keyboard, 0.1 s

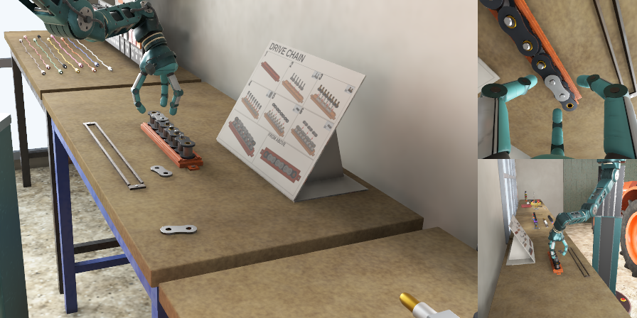R -192 463 1597, 0 100 0, -80 0 60, 75, tips 0 -47 152, 39 22 153, -40 23 153. Base. Camera 551, 1 35 94, 100 -4 0

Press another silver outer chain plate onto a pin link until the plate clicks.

> d6 r1 s19 e1 z2
